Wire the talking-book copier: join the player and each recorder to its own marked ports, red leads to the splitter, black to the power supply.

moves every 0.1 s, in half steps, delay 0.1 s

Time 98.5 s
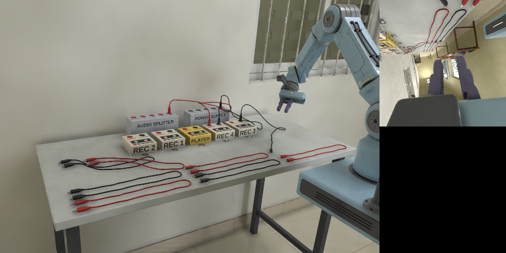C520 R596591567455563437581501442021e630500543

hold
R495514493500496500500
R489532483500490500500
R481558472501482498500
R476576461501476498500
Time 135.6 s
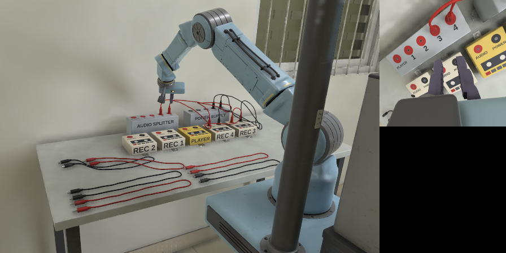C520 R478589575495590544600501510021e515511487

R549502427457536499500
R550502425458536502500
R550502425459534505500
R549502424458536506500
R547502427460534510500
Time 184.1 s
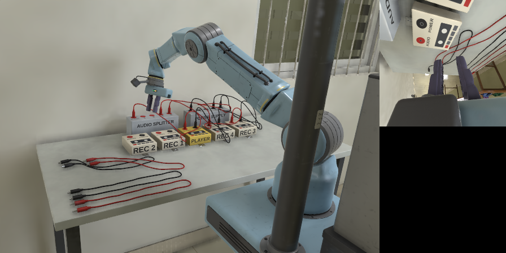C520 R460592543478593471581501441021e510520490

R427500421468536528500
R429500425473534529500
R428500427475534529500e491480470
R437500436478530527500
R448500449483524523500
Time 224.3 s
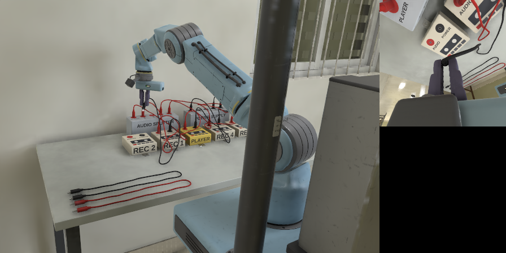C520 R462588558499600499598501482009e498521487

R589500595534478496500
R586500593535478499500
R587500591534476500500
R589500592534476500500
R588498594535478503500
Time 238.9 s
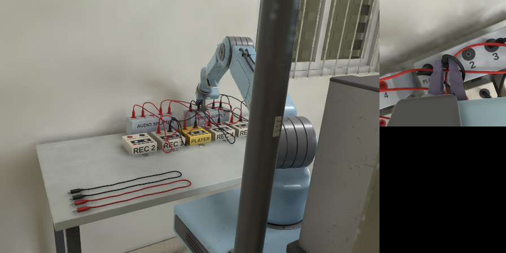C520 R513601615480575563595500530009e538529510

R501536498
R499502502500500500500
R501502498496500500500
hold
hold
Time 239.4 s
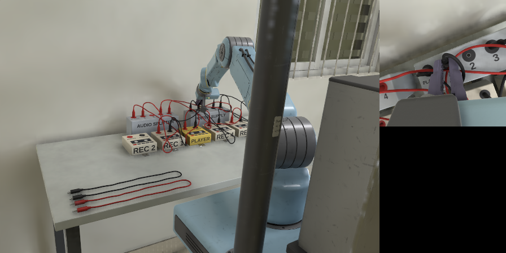C520 R513601615480575563595500531009e538530510

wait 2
R501502498498500499500
R502500496
R502496496502500501500
R502496496511502506500
R502496496518502508500
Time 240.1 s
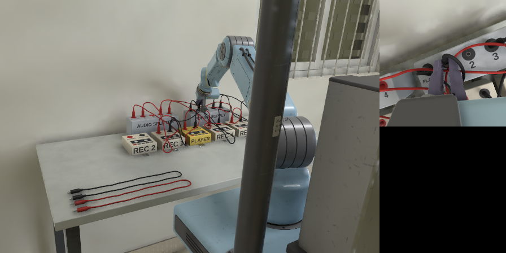C520 R514601615480574564595500530009e538529509

R500500496521500507500
R500500496519500506500
R499500497
hold
hold
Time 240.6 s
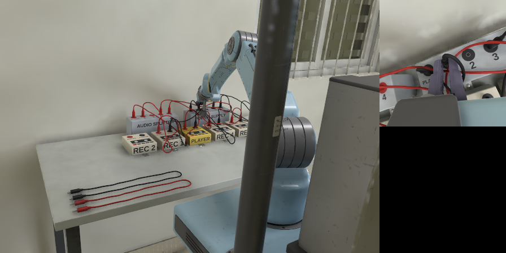C520 R514600614477563574595501530009e544525509

hold
R506500497
R514498492502500501500
R518498487
R519498486503498499500
hold
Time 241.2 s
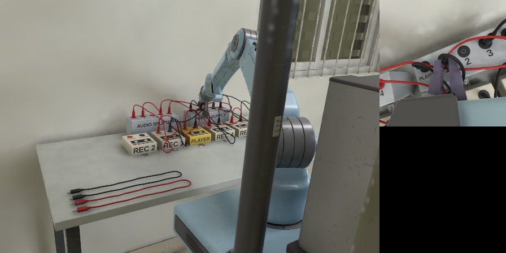C520 R517600612476563574595501530009e547524508

R500500500
R488502509
R482500515502500501500
R482498515
R486500513
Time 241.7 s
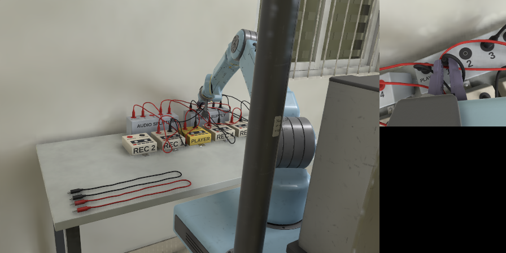C520 R515600614476561575595500531009e546525509

R492500507
hold
hold
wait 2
R500502500
hold
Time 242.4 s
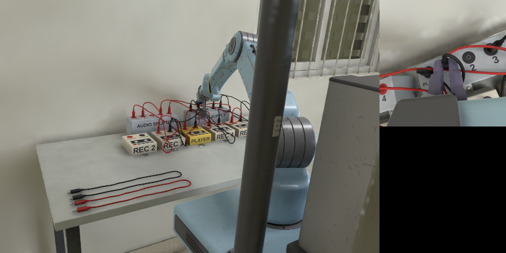C520 R514600614476561575595500531009e545526509

R500506500
R500510500
R500512500
R500512500
R500516500
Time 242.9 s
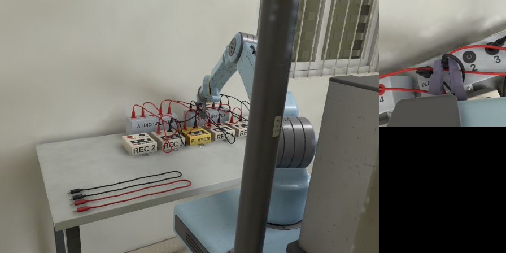C520 R514601614476561576595500531009e545527510

R500522500
R500526500
R500532500
R500530500
R500534500
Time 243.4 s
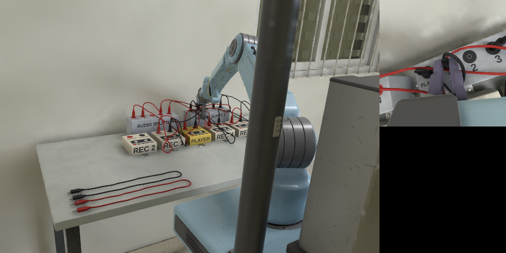C520 R514602614476560576595500531010e546528510

R502538501
R499502502500500500500
R501502503496500498500
hold
hold
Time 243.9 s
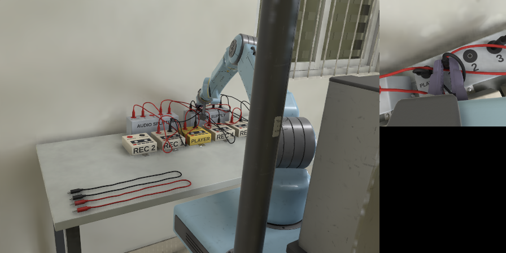C520 R513603614476561576595500531010e546528510

hold
hold
R502502501500500500510
R502504501498500499500
hold
hold
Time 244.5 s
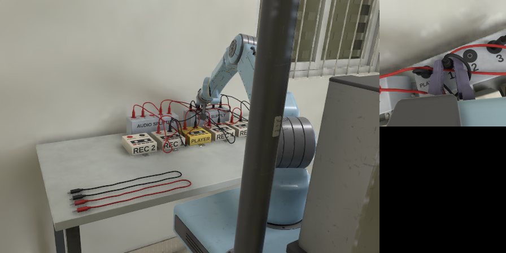C520 R514603615476561575595500531020e546528510

hold
R502500496
R502496492
R504484484500502500500
R506470476498502499500
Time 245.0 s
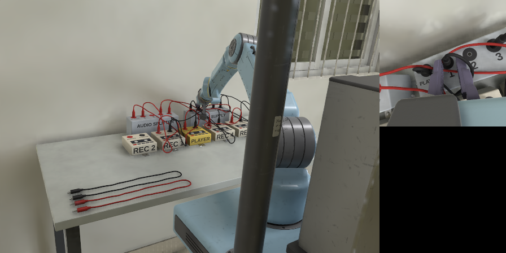C520 R514602613476561575595500530020e546526509

R505456462492506498500
R504448447486512497500
R492450432478518495500
R481460419470522493500
R466476408464526494500e391454429
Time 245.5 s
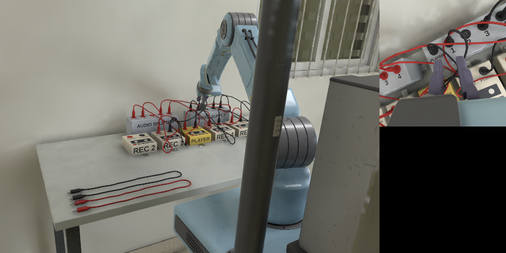C520 R513591600485571568598500521020e536511500

R456490398463530496500e394470431
R449502392462530495500
R443506387461530497500
R442506386460530498500
R440506385460530503500
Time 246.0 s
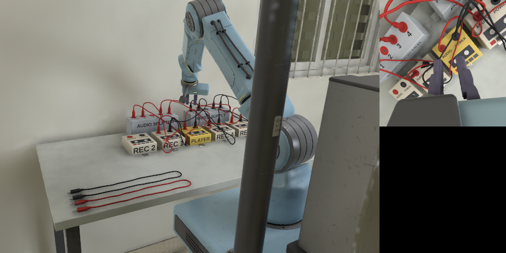C520 R499590568503592538600501491020e507502478

R441506388460530506500
R441504388462528507500
R438504384461528508500
R436504383462528511500
R435504385461530513500
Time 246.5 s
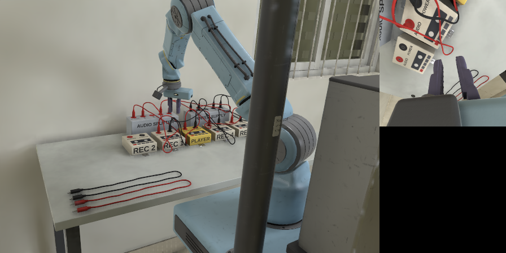C520 R483591538501600504593501464020e500499468

R434504384462530516500
R434504387465528517500
R434502387466528520500
R433500386465528522500
R434500388467528523500
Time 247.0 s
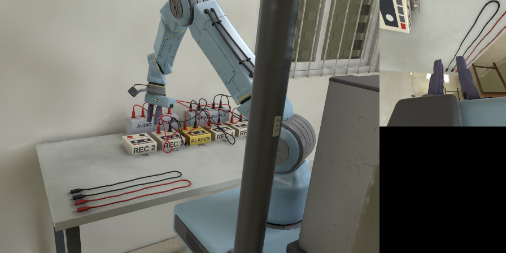C520 R467592511483596477581501442020e500495462

R434500388470528525500
R433500390472528526500
R433498390473530529500e501486473
R433498393475530529500
R439498403477526529500
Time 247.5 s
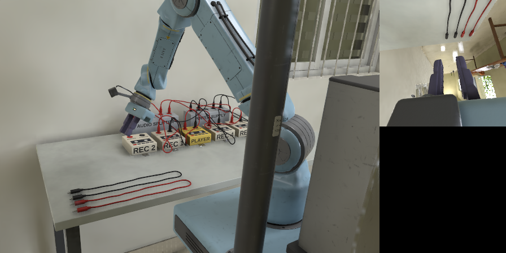C520 R448591481453580463562501422020e502490455

R449498418482522524500
R461498438488516518500
R474498456491510513500
R485500478493506508500
R494500490
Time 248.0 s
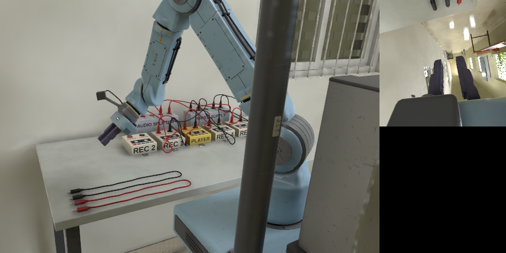C520 R437591464434564462549500413020e501489451

hold
hold
R500504500
R493514496
R488530489
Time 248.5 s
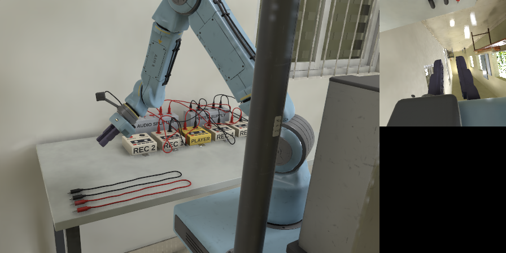C520 R437591463433564462549499413020e500489451

R478556479
R471578470502500501500
R464592466
R462596465
R466588470501502498500
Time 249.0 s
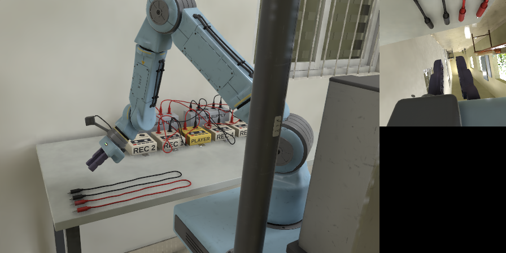C520 R429610456433564463549500413020e488500454

R472580476
R484560484
R490542492
R495524497
R498512499
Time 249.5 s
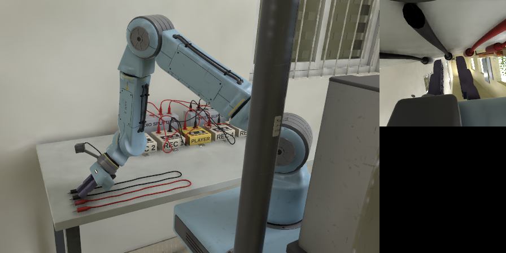C520 R423628452433564463548500412020e475517454

R500504500
hold
R500500500
hold
R500500500500500500480
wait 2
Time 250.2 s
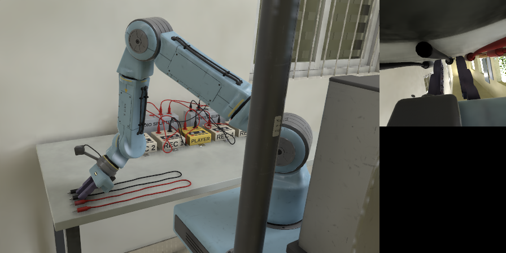C520 R423628452433564463548500412020e475517454

hold
hold
hold
hold
R500492500
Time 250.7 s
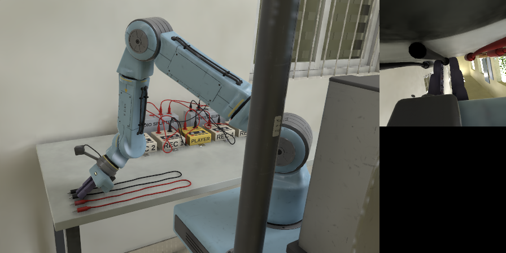C520 R423628452433564463548500412010e475517454

R502482501
R503466506502496496500e513472489
R507452517504492493500
R511436529508486489500
R515426540513482484500
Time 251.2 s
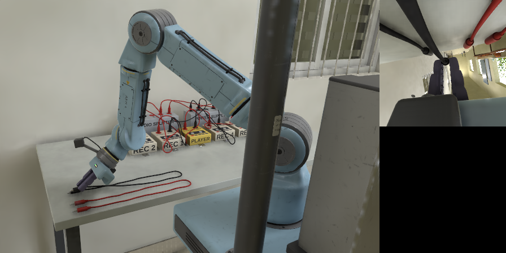C520 R424621453435566462550500414010e478511453

R518428551516476479500e527450463
R521436557518474476500e506468444
R523440565523470474500e501478453
R529438575527468471500e505484473
R531442585529466472500e512488495
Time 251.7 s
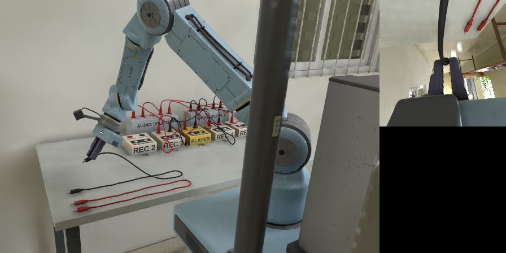C520 R430603467459583462569501427010e484499443

R532446591532464474500e511492506
R534456596533464477500
R533468598534466480500
R534482605536466481500
R534492608536466483500
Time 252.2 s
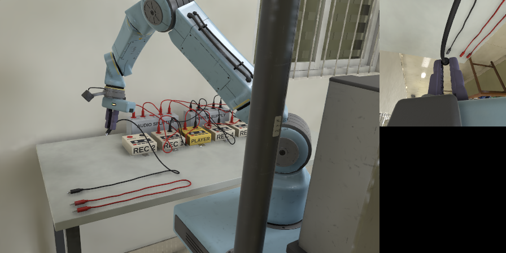C520 R439589492489598482588501453010e486498444

R534498612539464487500
R533500614540464490500
R533502614540464490500
R530502612540464494500
R529504609540464497500
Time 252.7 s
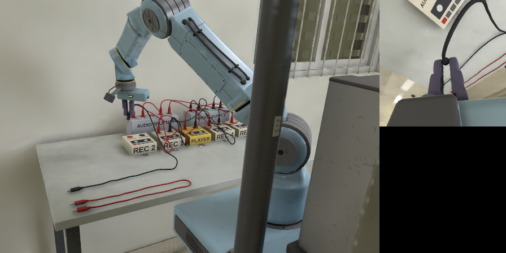C520 R449588525502598519599500487010e485502452

R528510607541464500500
R521524591539466503500
R513542576540466506500
R506560556536470506500
R500574534528476506500
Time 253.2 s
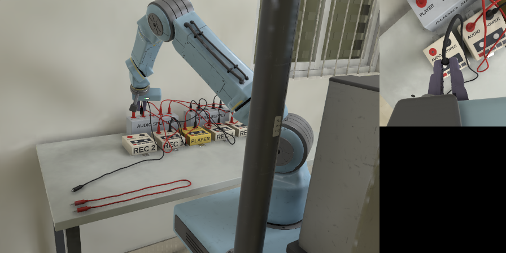C520 R455592548491586550599500517010e488504459

R498574517520484504500
R498562508512490502500
R499546502
R500528500
R499512497
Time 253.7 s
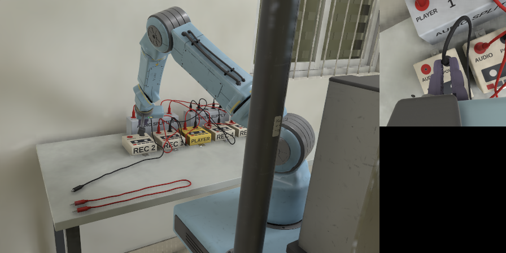C520 R455608553481577561595499530010e486512467

hold
R500502500
hold
hold
R500502500
R500508500502498501500
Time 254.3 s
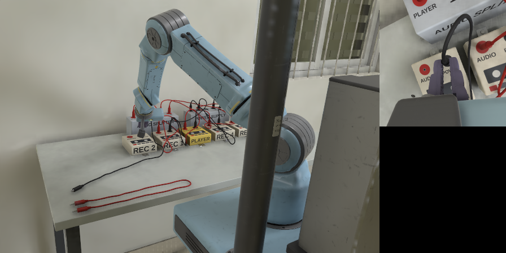C520 R455610553481577561595499530010e486513468

R499510502
R499510502501500498500
R498510499
R498512499
R500512500
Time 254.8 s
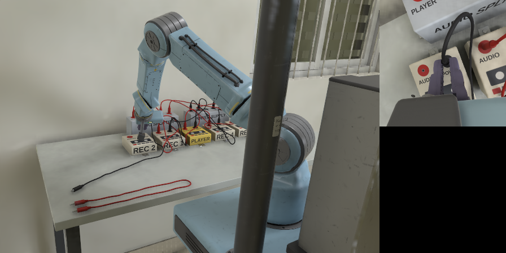C520 R454613553481576562595499531010e485515468

R500512500
R501512498
R500516500500500500500
R500516500
R500520500
